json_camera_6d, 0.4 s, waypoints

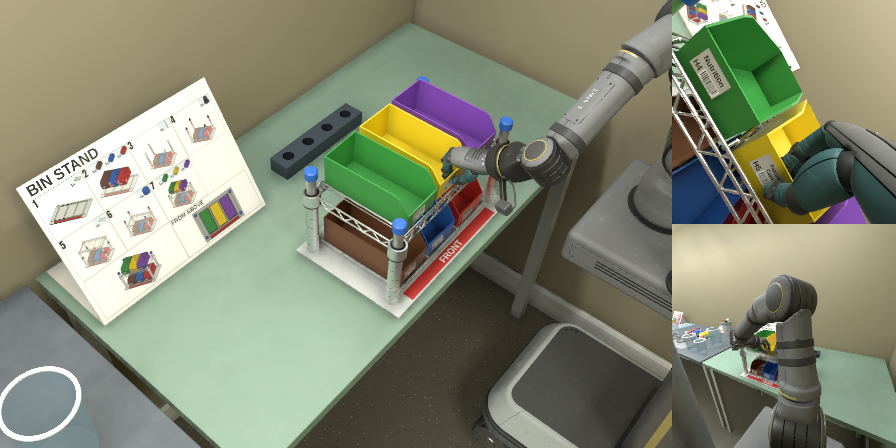R 216 -86 1350, -15 34 93, -82 -57 8, 0, tips 13 32 104, 17 46 106, 3 44 106. Base. Camera 1146, 1 -67 -74
{"arm": {"position": [0.216, -0.086, 1.350], "rotation": [-0.557, 0.745, -0.368, -0.817, -0.571, 0.080], "gripper": 0.000, "thumb": [0.013, 0.032, 0.104], "index": [0.017, 0.046, 0.106], "middle": [0.003, 0.044, 0.106]}, "base": [0.000, 0.000, 0.000]}

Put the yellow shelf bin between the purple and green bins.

{"arm": {"position": [0.215, -0.106, 1.329], "rotation": [-0.557, 0.745, -0.367, -0.817, -0.571, 0.080], "gripper": 0.018, "thumb": [0.013, 0.023, 0.104], "index": [0.017, 0.054, 0.105], "middle": [0.003, 0.054, 0.105]}, "base": [0.000, 0.000, 0.000]}
